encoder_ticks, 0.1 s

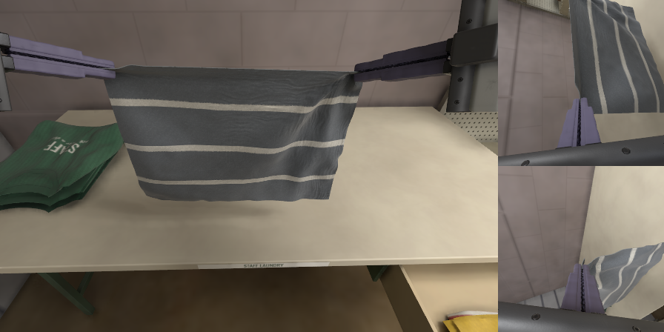R joints 52 37 -6 120 67 -89 115, 539 -182 1206, 73 55 -41, -48 -1 -88, 2. L joints 56 62 -18 121 80 -70 -59, 529 220 1213, 76 -51 -41, -48 -1 -87, 2. Torso joints 357. Base. Head 0 40. Camera 155 0 1336, 77 0 -64, 0 -100 0
2640,2468,1984,3418,2807,1037,3355,2,2685,2751,1849,3426,2962,1254,1372,2,357,0,0,2048,2048,2502

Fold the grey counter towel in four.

2606,2476,1997,3438,2813,1038,3360,0,2645,2772,1863,3446,2969,1270,1378,0,357,0,0,2048,2048,2500
